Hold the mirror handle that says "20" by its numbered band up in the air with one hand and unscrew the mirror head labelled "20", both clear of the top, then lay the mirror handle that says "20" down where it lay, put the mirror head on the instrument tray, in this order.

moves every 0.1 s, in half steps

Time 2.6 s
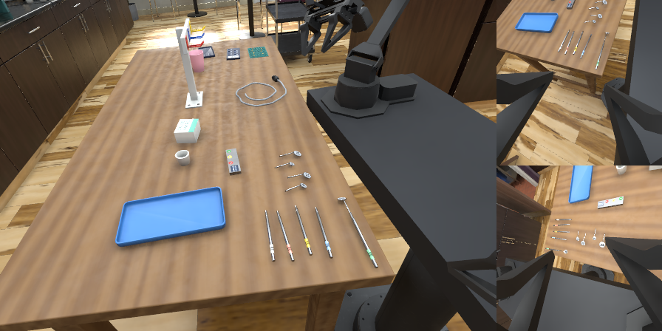C540 R535564416457568441458542580066 L555580291457568559590532528066

R498490498498500502500 L496488502502500502497
L495492510
L495500520502502498496
L493516540502504494500
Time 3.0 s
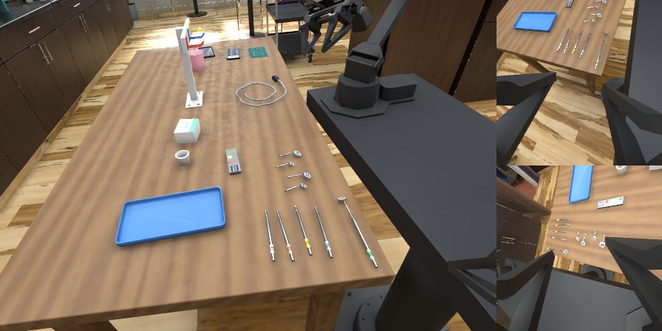C540 R535564416457568441458542580066 L555582292459569559591531527060

L492534560501506488496
L492556580499508484500
L495574596498512478497
L497584606498514476500
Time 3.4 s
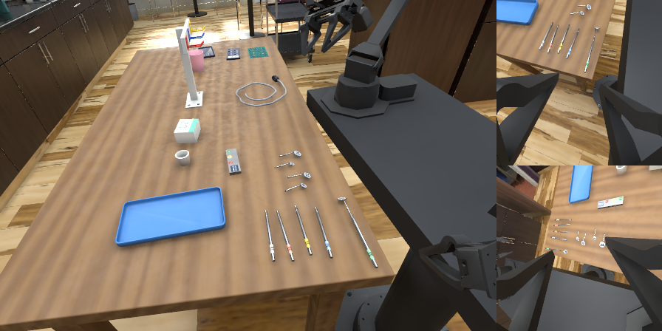C540 R535564416457568441458542580066 L555593304470575559595521522053

L498588612498516472500
L496584610498514474500
L497580602498512474500
L496562586499510480500
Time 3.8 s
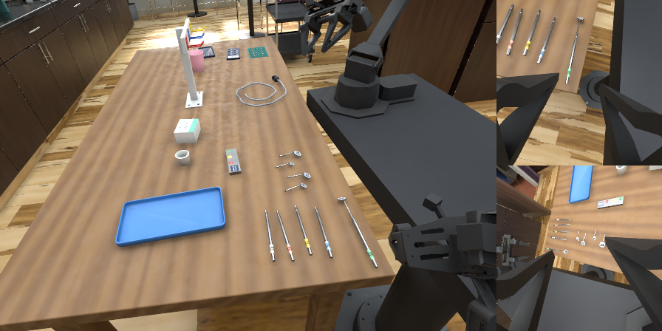C540 R535564416457568441458542580066 L555606318485579559599507515053

L496542564501506486500
L493520542503504492500
L492504526
L493496518
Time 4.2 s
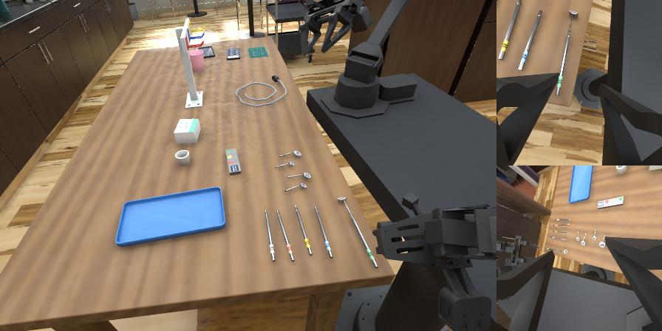C540 R535564416457568441458542580066 L555614325493581559599500512053

hold
hold
hold
L493488510502500502480
L481492507504498502500
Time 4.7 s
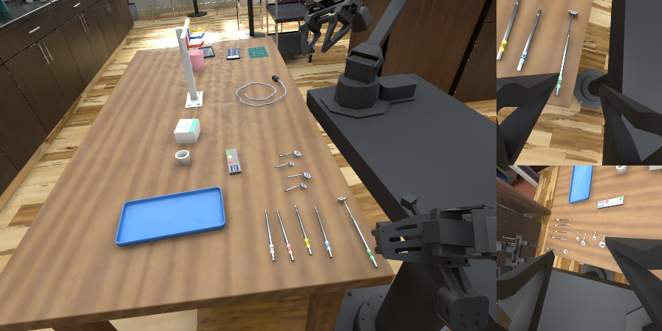C540 R535564416457568441458542580066 L555614325493581559599500512041

L470502506506496502481
L454516503510492501500
L444530500512490501500
L446538500512488501500
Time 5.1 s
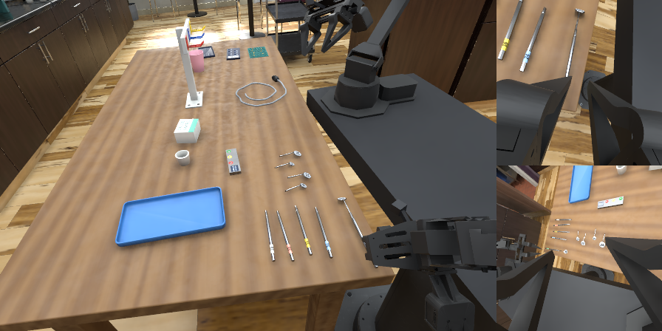C540 R535564416457568441458542580066 L552617325493580560599499513022

L456538501510490501500
L474530502506492498500
L486520501
L492508501
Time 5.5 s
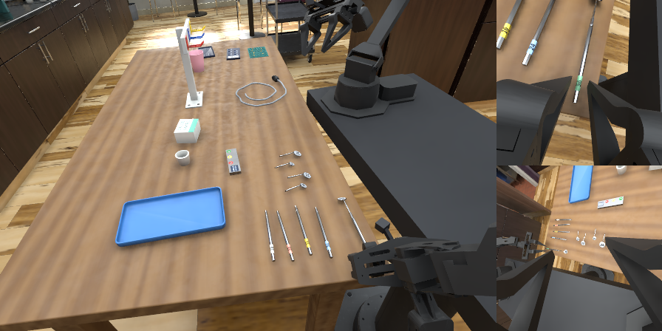C540 R535564416457568441458542580066 L547624324492578562599497517022

L494502502
hold
hold
hold
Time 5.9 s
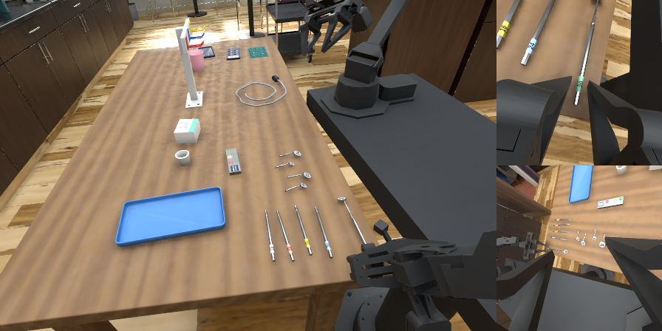C540 R535564416457568441458542580066 L547626325491577563598497517022

hold
L498502500500498500500
L500508502500498500479
hold
L502504504500498500500
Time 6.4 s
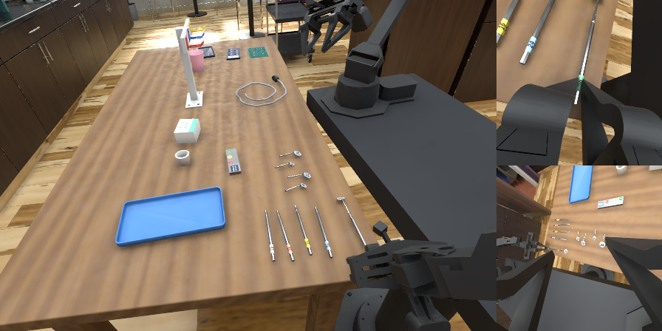C540 R535564416457568441458542580066 L547626325491577563598497518005

hold
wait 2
R499490492492506493500 L498480506502500502500
R499492484485514481500 L491458507504502506500
R496494474475530460500 L487444507506502506500
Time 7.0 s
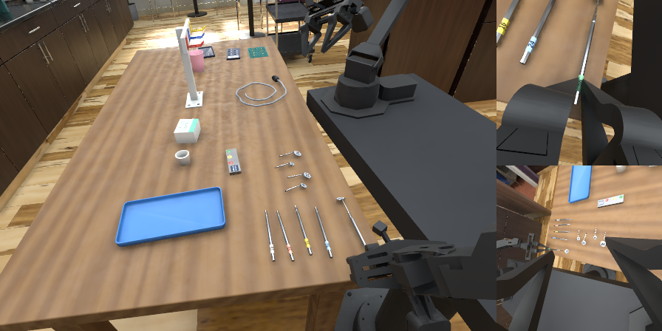C540 R535564415457569441460544580066 L547626325491577563598497519005

R494494466464544443496 L483430507511502509500
R491494455455560425500 L478422504517500509500
R490494449450570414500 L476420498523498510500
R490496445449576404500 L474422496530496508500
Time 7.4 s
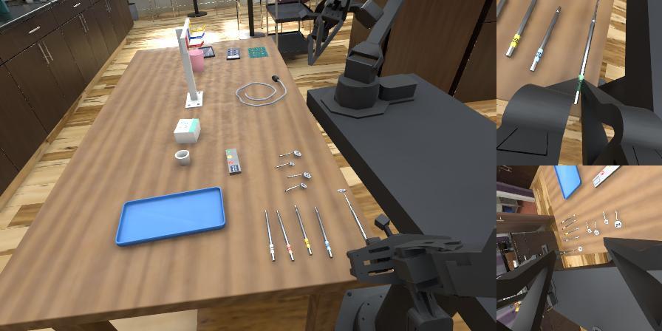C540 R534566409466571438509568572062 L546620325490574566598497517005

R490498443451576400500 L474422496533496508500
R492500439455576399500 L472422498537496509500
R494500439459576397497 L470420500539496509500
R498500438463576395500 L468420498539496509500
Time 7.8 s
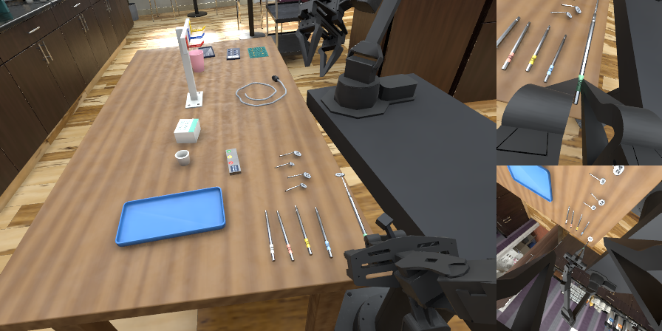C540 R533568402477570433567561541062 L543613324488564576598498517005

R500502438465576393496 L468422498540496507500
R500502440470576392500 L472434496536496507500
R498502442474576392500 L474446496532496504500
R496502442478576392500 L480458499524498504500
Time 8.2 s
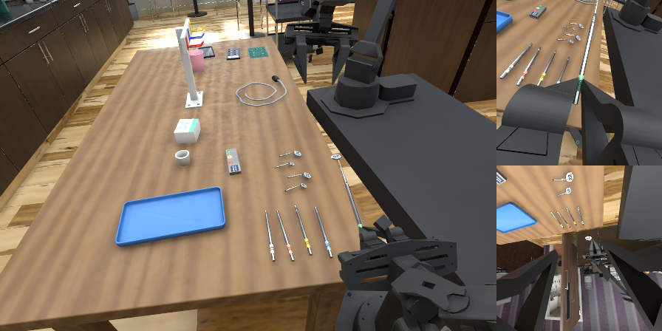C540 R533571392490569428599502488057 L538605323485547587598497518005

R494500439480576390500 L484468501518498501500
R494498439482576390500 L490478501
R492498439486576389497
R492500439488574389500
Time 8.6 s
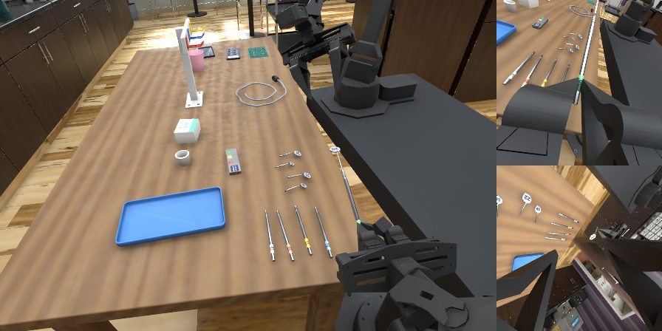C540 R532574384500565424566443451057 L537602323485542590598496518005

R492502439490572387496
R492500439492572387500
R492498439494572387500
R492496439496570385500
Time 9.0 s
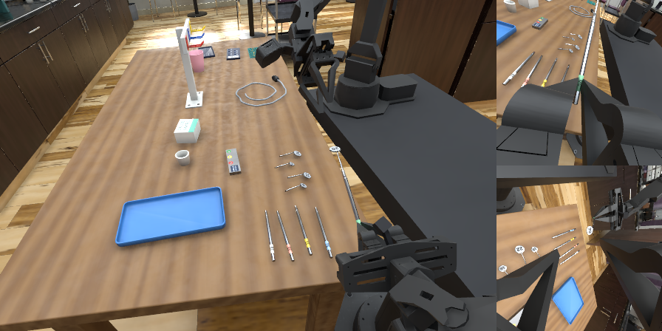C540 R532576376507561421502421439053 L537602323485542590598495518005

R490496441498570386497
R488496441500570386500
R490496443502568388500
R490496445501562396500
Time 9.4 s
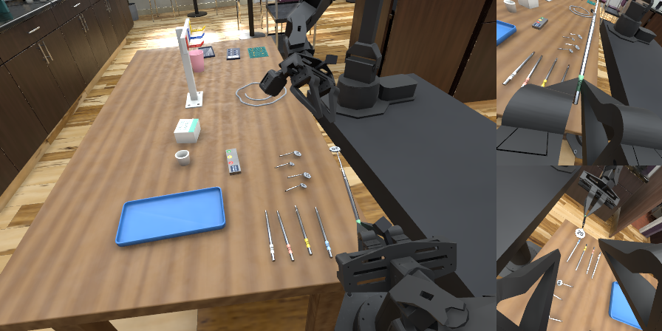C540 R530579367513555418424452456050 L537602323485542590598495518005

R490494449500554408500
R491492459499540430500
R494488470499528454500
R495486480498516476500
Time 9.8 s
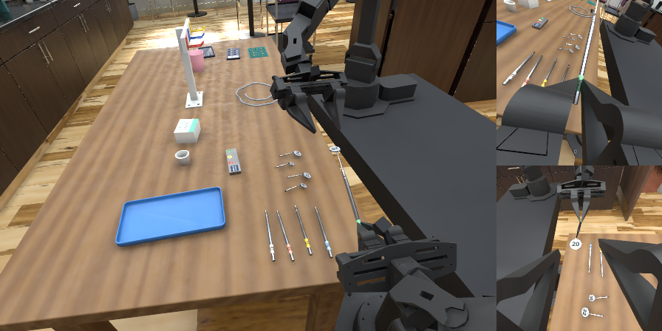C540 R530580361516551415403494478050 L537602323485542590598495518005

R495486486497508488500
hold
hold
hold
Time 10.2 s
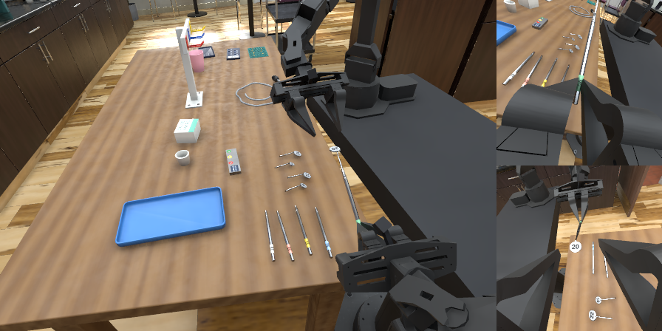C540 R530581360516550415402500482050 L537602323485542590598495518005

hold
R500480496496504498496
R506480496494508494491
R510484497495516488500
R514490497493524479500
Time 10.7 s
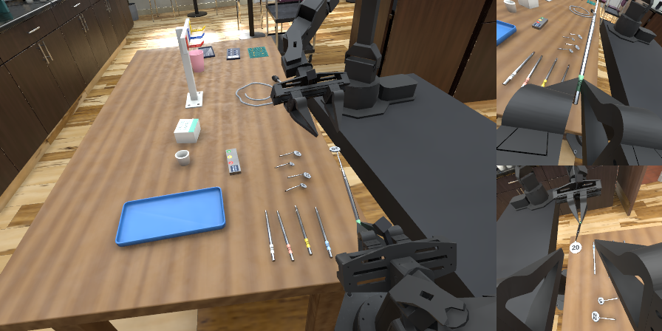C540 R530581360515550414401504485041 L537602323485542590598495518005

R516492497494528475500
R514494495494528474500
R511506489496524476500
R506514478497520482497
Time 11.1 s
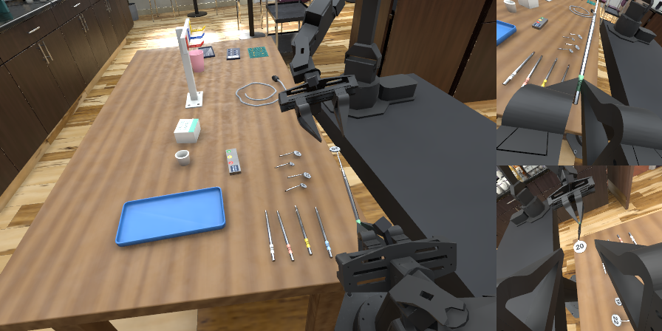C540 R532583360510547413402517498041 L537602323485542590598495518005

R502512468497512490497
R499512462
R499504464
R496492470
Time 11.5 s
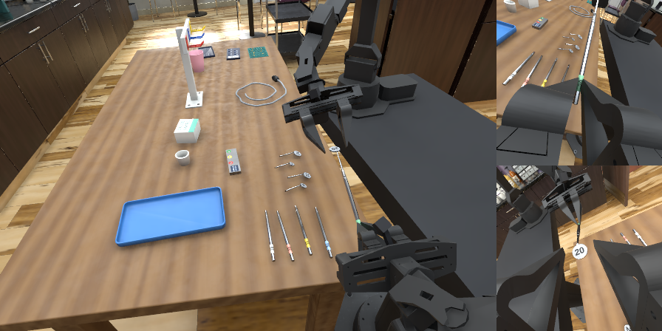C540 R533587356508547412403524504038 L537602323485542590598495518005

R498488478
hold
R495484488
hold
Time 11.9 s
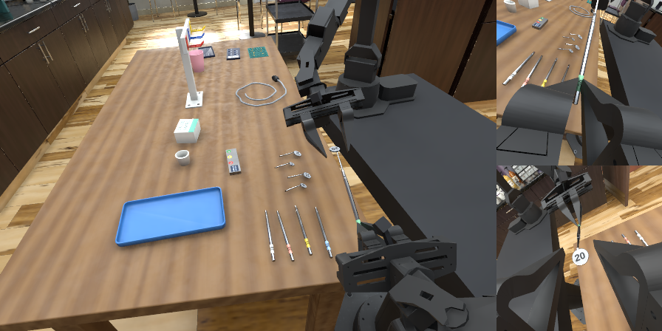C540 R533588353508547412403524504038 L537602323485542590598495518005

hold
R495484492496500504500
hold
hold
R498486496496500504492
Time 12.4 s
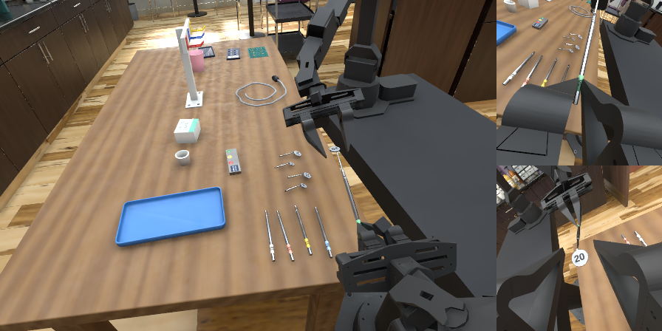C540 R533588353508547412403524504038 L537602323485542590598495518005

R502490500498500504462
hold
R504492502
hold
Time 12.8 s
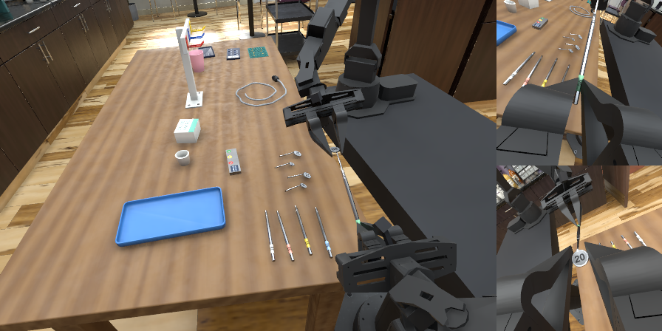C540 R533588353508547412403523504016 L537602323485542590598496518005

R502490500497496510500
R496488498495478544500
R488488497492456584500
R486486497488440613500
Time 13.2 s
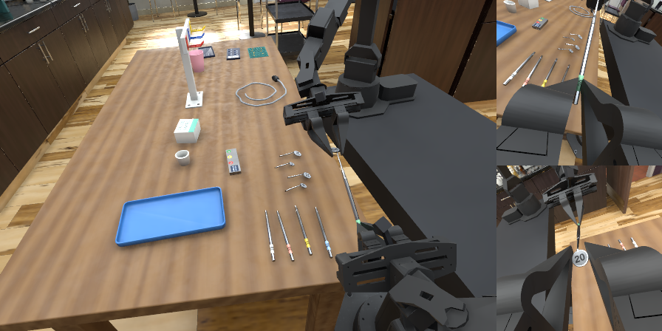C540 R533589354508547412401511498016 L537602323485542590598496518005

R482484495487434623500
R482482493485434625500
R484480493485436625500
R489476491485434625500
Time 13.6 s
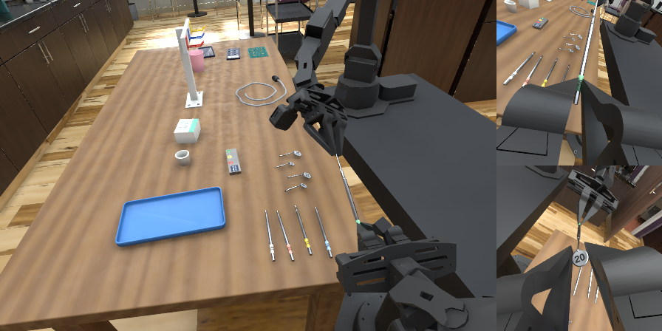C540 R532588353508548413432438460016 L537602323485542590598495519005

R493470489485434627500 L494486504504500504500
R495462490485434629500
R497454492483436631500
R499452492483436631500
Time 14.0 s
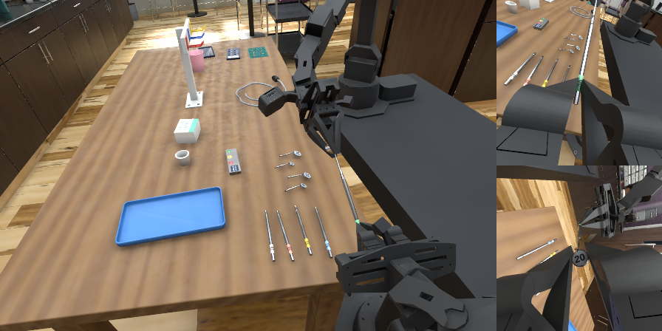C540 R531588353508548413497413451016 L536602323485541590598496519005

R501452492481434631500
R506458494483434629500
R510464497485432627500 L496488502
R512466499485434627500
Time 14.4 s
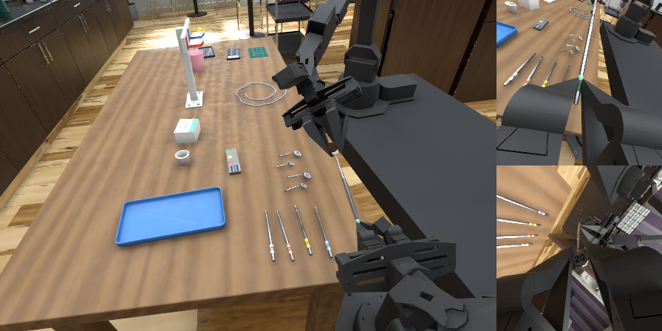C540 R532587352507548413572437471016 L537602323485541590598496519005

R514468501483434627500
R514470501483434625500
R514470503483434625500
R512470505483436625500
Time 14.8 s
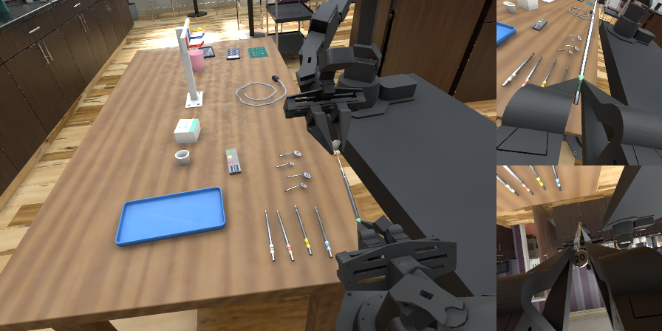C540 R533586353507548413600502509016 L537602323485541590598496518005

R512472507483436625500
R507474509485436625500
R503474508486440617500
R499474508488456585500
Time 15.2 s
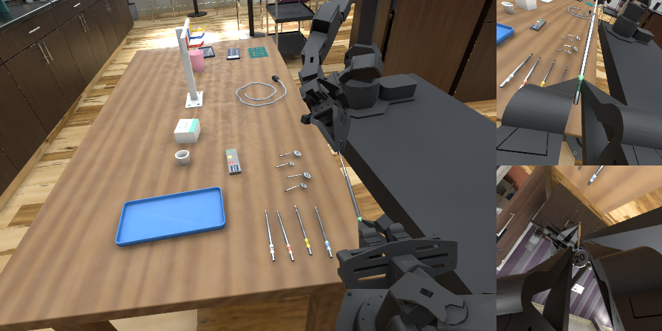C540 R535586354507548412556571543016 L538602324486541590598496517005

hold
R498472506493494518500
hold
hold
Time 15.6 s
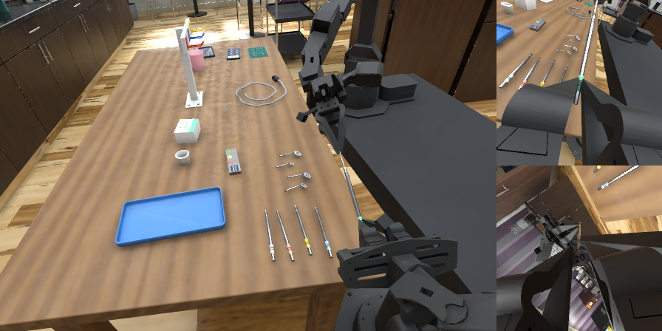C540 R535586354508548412537580547016 L538602324486541590598496517005

R496472504494502504521
hold
hold
hold
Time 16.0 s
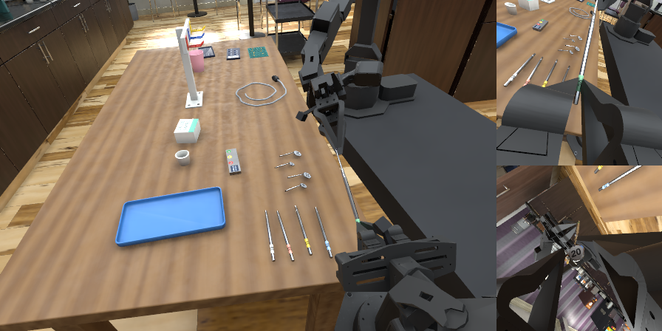C540 R535586354507547412536581547037 L537602323485541590598496518005

R498474502494504496500
R498472496497524460500
R497472492502546418500
R497476490506562386500
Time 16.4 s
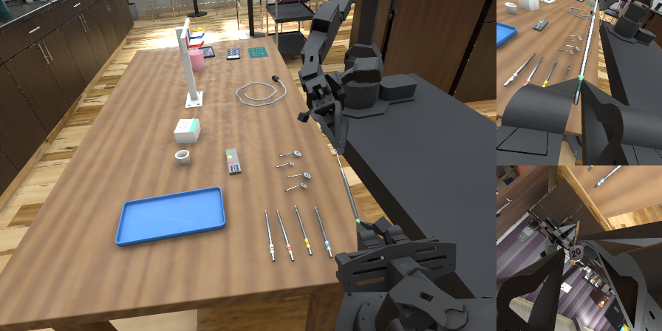C540 R534586354507547412549575544037 L537602323485541590598496519005

R495480490507566378500
R493484489507566376500
R491488491509566376500
R491488491509568374500
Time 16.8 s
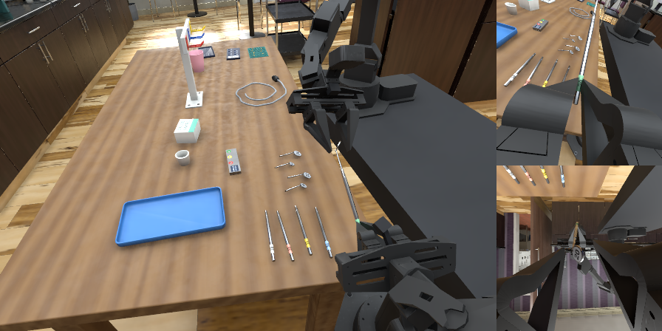C540 R534586354507548412597516517037 L537602323485541590598496519005

R490486493507568374500
R490486493507570372500
R490486495505570372500
R492490497507572370500
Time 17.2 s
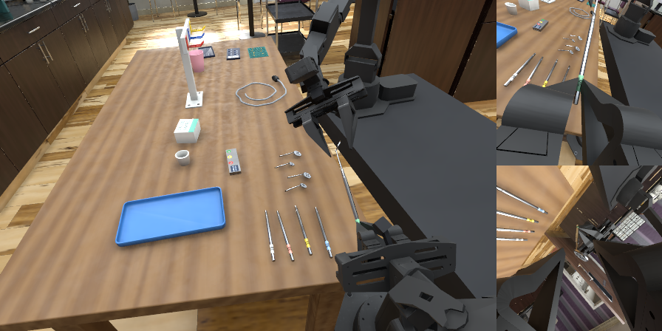C540 R534586353508548413573438472037 L537602323485541590598496519005

R496494502507570370500
R498498504509570370500
R500500504509570370500
R502500504509570370500
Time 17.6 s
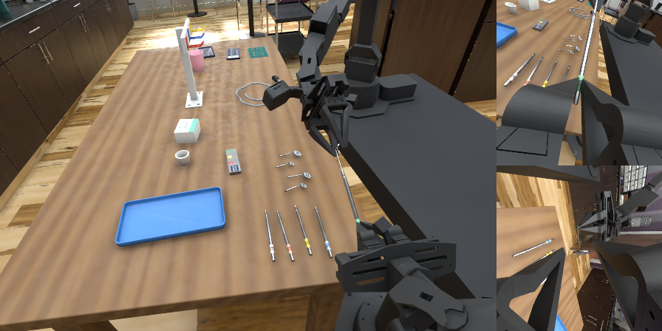C540 R533587354507547412496412452037 L537602323485541590598496519005

R502496502509570372500
R502492500509568372500
R504486500509568374500
R506480498507568374500
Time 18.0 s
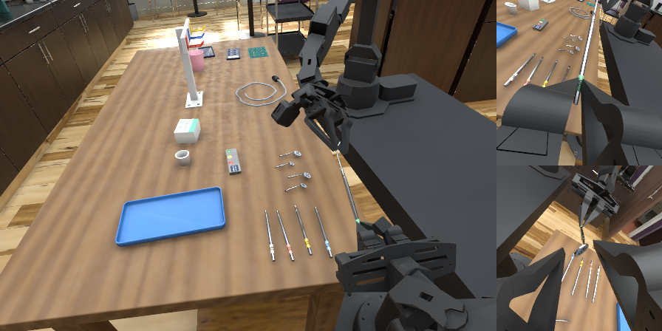C540 R534587354507548412421449466037 L537602323485541590598496519005

R506474498505568376500
R506472498505568376500
R506472500505568376500
R506472500505568376500
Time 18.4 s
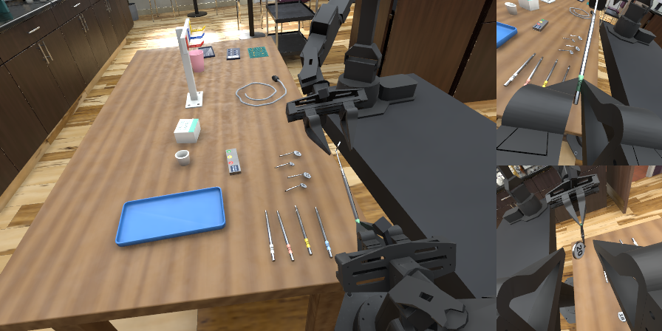C540 R534587354507548412401511498037 L537602323485541590598496519005

R506474500507568376500
R506470498507568376500
R504468496505566376500
R500464494505566378500
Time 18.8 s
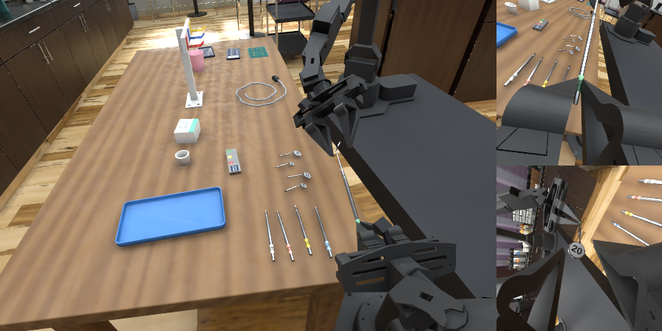C540 R535587354507548413451578539037 L537602323485541590598496519005

R499462492502564384496
R499462492500548414500
R499462492496530450500
R499462492
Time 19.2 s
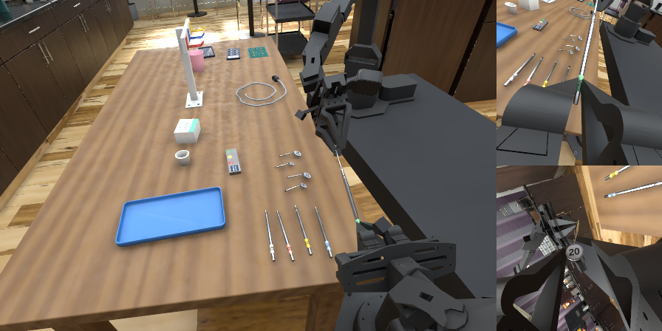C540 R535587354508548413514586549033 L537602323485541590598496519005

R499462492492506495500
hold
hold
R499460492492500503497
